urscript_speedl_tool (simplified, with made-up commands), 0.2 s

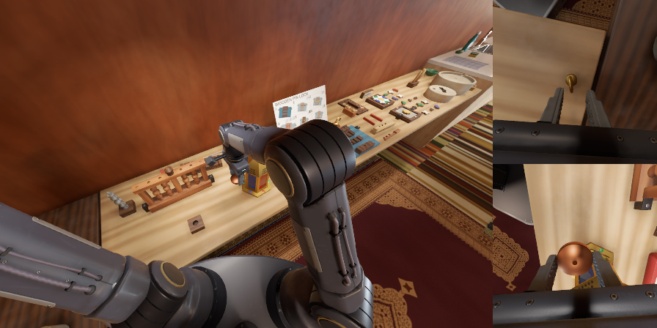R -38 551 394, 0 100 -1, -55 1 83, 51. L -503 681 84, 0 100 -1, -81 0 -59, 32. Base. Head 0 50. Camera 769, 0 77 64, 100 0 0

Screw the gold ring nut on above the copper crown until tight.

right: speedl(in_tool([-0.165, 0.068, -0.206, 0.00, 0.00, 0.00]), a=5)
right: rq_move(161)
left: speedl(in_tool([0.003, 0.001, 0.003, 0.00, 0.00, 0.00]), a=5)
left: rq_move(182)
set_base([0.000, 0.000, 0.00])
set_head([0.00, 0.00])
